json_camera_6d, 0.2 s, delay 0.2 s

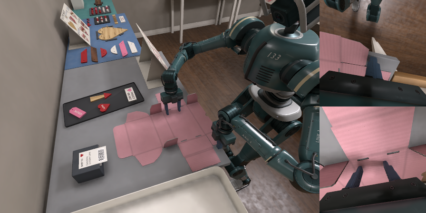R 75 24 1010, 12 82 56, 94 -27 19, 59. L 277 183 845, 6 73 68, 31 63 -71, 0. Base. Camera 756, -5 -70 -71
{"right": {"position": [0.075, 0.024, 1.010], "rotation": [-0.309, -0.506, 0.805, 0.943, -0.271, 0.191], "gripper": 0.059}, "left": {"position": [0.277, 0.183, 0.845], "rotation": [0.947, -0.258, 0.190, 0.314, 0.633, -0.707], "gripper": 0.000}, "base": [0.000, 0.000, 0.000]}

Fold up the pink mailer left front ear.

{"right": {"position": [0.075, 0.026, 1.013], "rotation": [-0.308, -0.499, 0.810, 0.943, -0.270, 0.192], "gripper": 0.060}, "left": {"position": [0.272, 0.174, 0.849], "rotation": [0.947, -0.259, 0.189, 0.315, 0.633, -0.708], "gripper": 0.000}, "base": [0.000, 0.000, 0.000]}
